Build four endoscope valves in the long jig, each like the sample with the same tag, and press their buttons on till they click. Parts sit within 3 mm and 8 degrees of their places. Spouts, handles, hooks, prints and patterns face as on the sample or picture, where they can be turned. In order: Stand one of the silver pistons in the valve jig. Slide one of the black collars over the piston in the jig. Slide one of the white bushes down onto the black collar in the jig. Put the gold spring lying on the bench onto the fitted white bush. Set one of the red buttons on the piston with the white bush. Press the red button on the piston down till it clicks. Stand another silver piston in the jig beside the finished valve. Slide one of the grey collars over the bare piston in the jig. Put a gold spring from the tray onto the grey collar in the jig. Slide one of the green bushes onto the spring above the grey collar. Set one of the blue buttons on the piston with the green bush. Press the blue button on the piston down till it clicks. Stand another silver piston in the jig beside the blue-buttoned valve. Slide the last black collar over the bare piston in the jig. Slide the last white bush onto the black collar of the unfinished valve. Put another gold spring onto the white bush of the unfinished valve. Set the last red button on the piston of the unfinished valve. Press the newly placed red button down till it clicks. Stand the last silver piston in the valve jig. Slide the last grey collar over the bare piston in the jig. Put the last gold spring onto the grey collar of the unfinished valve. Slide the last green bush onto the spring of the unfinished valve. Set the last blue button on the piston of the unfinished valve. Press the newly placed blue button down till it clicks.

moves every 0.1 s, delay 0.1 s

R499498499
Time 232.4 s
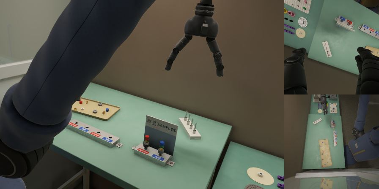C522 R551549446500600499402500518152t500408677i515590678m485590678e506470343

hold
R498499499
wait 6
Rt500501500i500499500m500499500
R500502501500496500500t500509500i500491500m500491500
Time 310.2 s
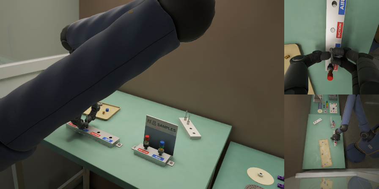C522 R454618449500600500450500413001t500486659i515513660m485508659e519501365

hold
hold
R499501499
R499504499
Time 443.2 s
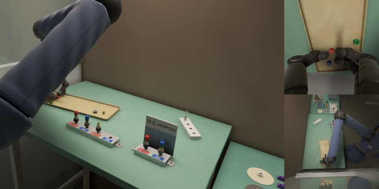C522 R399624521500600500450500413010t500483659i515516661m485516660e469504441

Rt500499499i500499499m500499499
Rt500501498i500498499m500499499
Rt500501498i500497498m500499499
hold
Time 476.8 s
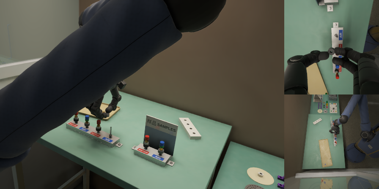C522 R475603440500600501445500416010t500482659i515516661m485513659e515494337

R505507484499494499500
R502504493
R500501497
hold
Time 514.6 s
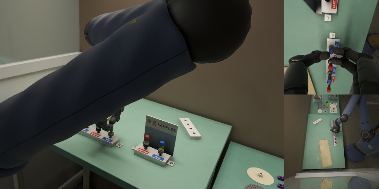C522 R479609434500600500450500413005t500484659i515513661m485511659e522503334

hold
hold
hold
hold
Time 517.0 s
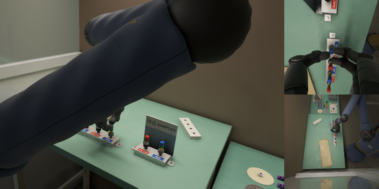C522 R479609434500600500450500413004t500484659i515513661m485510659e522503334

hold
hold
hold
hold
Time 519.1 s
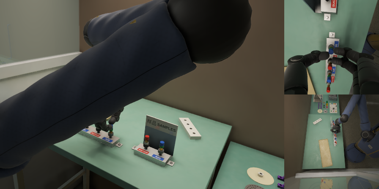C522 R479609434500600500450500413010t500481659i515516660m485512659e522503334

Rt500499500i500502500m500504500
Rt500501500m500503501
R499498499m500503501
R500497499
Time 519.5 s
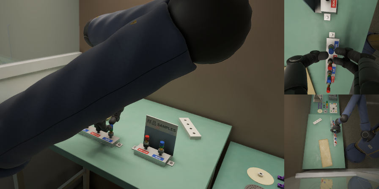C522 R479609434499600500450500413013t500481659i515517661m485516659e522503334

R500495499
R500491500m500501501
R500490500
hold
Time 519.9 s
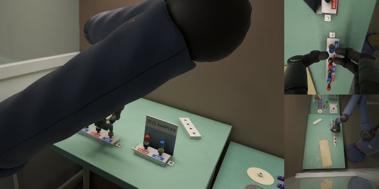C522 R479607434500600500450500413013t500481659i515517661m485517660e521502333

hold
hold
Rt500505500i500494500m500495500
hold
Rt500505500m500495500
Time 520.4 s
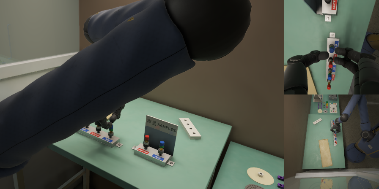C522 R479606434499600500450500413009t500483659i515515661m485515660e521502333

Rt500504500i500494500m500495500
Rt500504500i500494500m500495500
Rt500504500m500495500
Rt500504500
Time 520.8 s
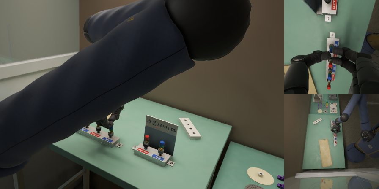C522 R479606434499600500450500413000t500488659i515508661m485509660e521502333

Rt500504497i500496497m500496498
R499499499t500509494i500492495m500492495
R499500499t500513491i500489493m500488493
Rt500514491i500488493m500488493
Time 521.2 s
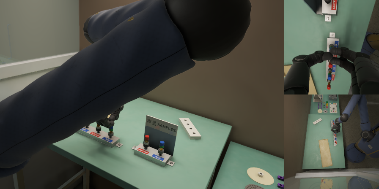C522 R479607434500600500450500413000t500493657i515504659m485505658e521502333

Rt500506496i500495497m500495497
R499499500t500501500i500499500m500499500
Rt500499501i500501501m500501501
R499500499t500498501i500502501m500502501
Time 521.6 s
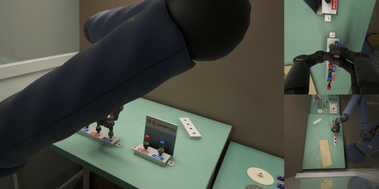C522 R479607434499600500450500413000t500493657i515504659m485504659e521502333

R499501499t500497501i500502501m500502501
R499502499t500498500
R499503499t500499500i500501500
R499505499t500506496i500496497m500495497
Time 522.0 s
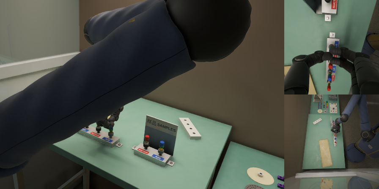C522 R479608434500600500450500413000t500491657i515505659m485506659e522503334

R500506500t500512493i500491495m500490494
R500507500t500515491i500488494m500487492
R499508499t500514492
R499510499500500500500
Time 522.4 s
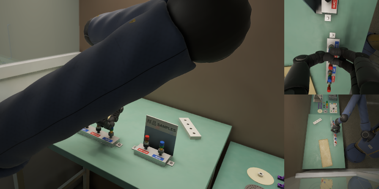C522 R479609434500600500450500413000t500495654i515503655m485503657e522503334

R499511500
R499511500t500512494
hold
hold
R500506499
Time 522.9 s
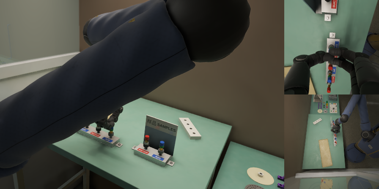C522 R479609434501600500450500413000t500495653i515503654m485503657e522503335

R499501499
R499497500
R499494500
R498495499t500509495i500493497m500492496
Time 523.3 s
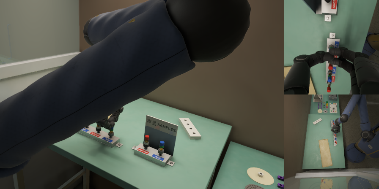C522 R480608434500600500450500413000t500495655i515503657m485503658e521503334

Rt500505497i500495498m500495497
R499498499t500505498i500496499m500496498
Rt500504498
Ri500496498
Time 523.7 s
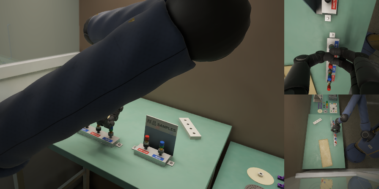C522 R479607434500600500450500413000t500495656i515503658m485504659e521502334

Rt500503498i500498499m500497498
hold
Rt500502499i500499500m500499499
Rt500501499i500500499m500499499
Rt500499500i500501500m500500499
R499498499t500494501i500506501m500505500
Rt500488502i500512502m500512501
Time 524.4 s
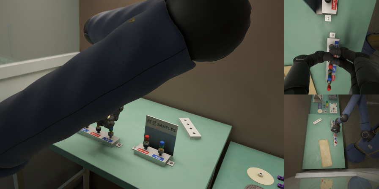C522 R479607434500600500450500413000t500493656i515505658m485505659e521502333

Rt500486502i500514502m500513501
hold
Rt500496500i500505500
hold
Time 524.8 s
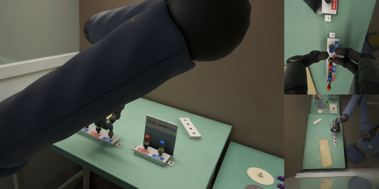C522 R479607434500600500450500413016t500480658i515519660m485518660e521502333

hold
hold
Rt500501500i500499500m500499500
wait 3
R499500499
R499501499
R499503500
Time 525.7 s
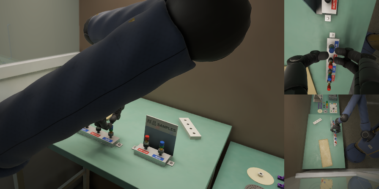C522 R479608434500600500450500413014t500481658i515518660m485517660e521503334

R499504500
R499504499
R499502499
hold
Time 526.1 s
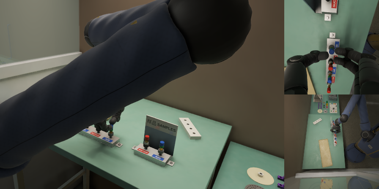C522 R479610434500600500450500413014t500481658i515518660m485517660e522504334

hold
Rt500503500i500497500m500497500
R500499499t500504500i500495500m500495500
Rt500504500
R499498499t500499500i500500499m500500499
R499497499t500500499i500499499m500500499
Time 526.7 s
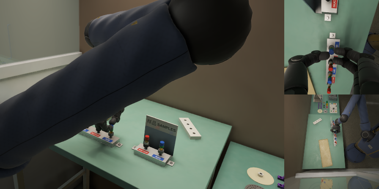C522 R480610434500600500450500413007t500484658i515515660m485513660e522504334

R499496499t500502498i500498498m500499498
R499493499t500504498i500497499m500498499
R499492499m500498499
Rt500503499i500496499m500498500
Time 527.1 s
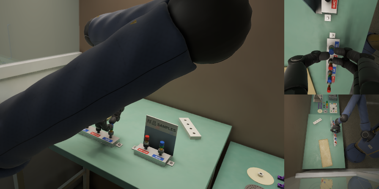C522 R479608434500600500450500413007t500484657i515515659m485513658e522503333

R499498500t500503499m500498500
hold
R499498499
Rm500499500
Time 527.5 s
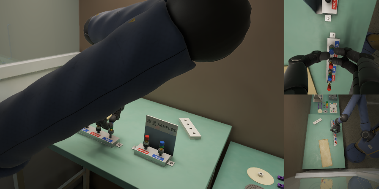C522 R479608435500600500450500413005t500485658i515515660m485511658e521503334

hold
Rt500503499
R499501499t500501500i500497499m500501501
R499504499
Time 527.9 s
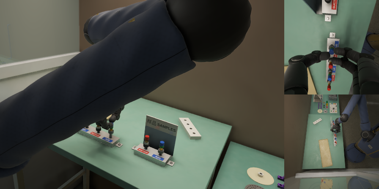C522 R479607434500600500450500413005t500485658i515515660m485510658e522503334

R499505499
R499504500
hold
R499499499t500502499
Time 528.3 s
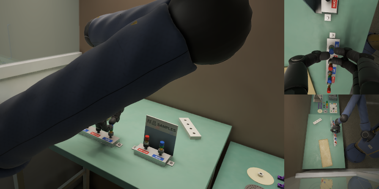C522 R479610435500600500450500413005t500484658i515515660m485511659e522504335

hold
hold
R500500499
Rt500501500i500499500
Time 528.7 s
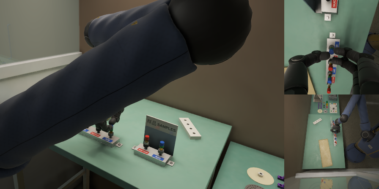C522 R479610434500600500450500413005t500484658i515515660m485511659e522504334

R499499499t500499500i500501500m500501500
R499497499t500497500i500502500m500503500
R499490499t500496500i500504500m500504500
R498482501t500495500i500505500m500505500
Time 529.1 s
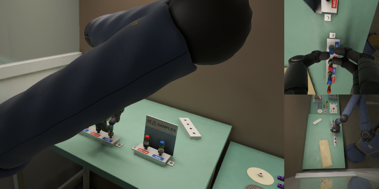C522 R480609434500600500450500413009t500483658i515516660m485512659e522503334

R495477510t500493500i500507500m500510500
R492475520m500509501
R490477531
R487479538
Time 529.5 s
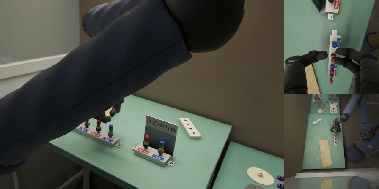C522 R477599441500600500450500413023t500476658i515523660m485522660e518497341

R486481542e486483540
R485483541
R487485536
R489488530
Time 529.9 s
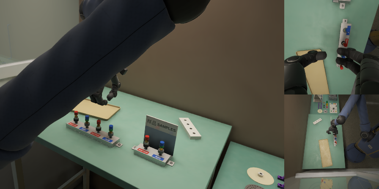C522 R471592459500600499450499413025t500475658i515523660m485523660e510489358

R492493523
R494497516
R497498507
hold
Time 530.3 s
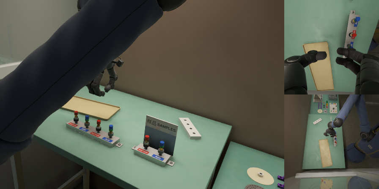C522 R467590469500600499450499413025t500475658i515523660m485523660e507487365

R499498498
hold
hold
hold
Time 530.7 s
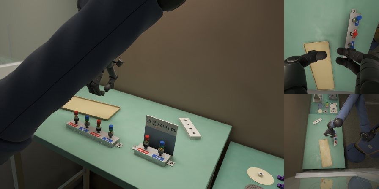C522 R467590469500600500450500413025t500475658i515523660m485523660e507487365

hold
hold
hold
hold
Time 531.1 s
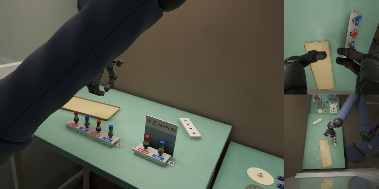C522 R467590469500600500450500413025t500475658i515523660m485523660e507487365

hold
hold
hold
hold
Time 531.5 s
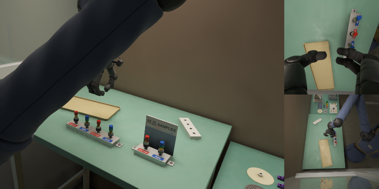C522 R467590469500600500450500413025t500475658i515523660m485523660e507487365

done
